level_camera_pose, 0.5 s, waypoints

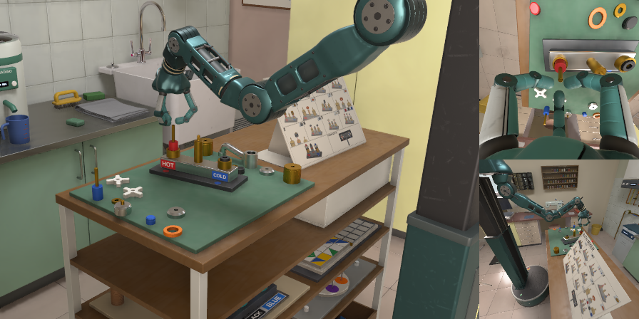R -168 419 1364, -1 100 0, 56 1 -83, 19, tips 0 -18 136, 15 9 135, -15 9 136. Base. Camera 568, 1 35 94, 100 -4 0
R458605591499600500556501417019t500500500i500500500m500500500 B500500500

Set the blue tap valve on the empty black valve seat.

R428611554499600500584501446019t500499500i501501501
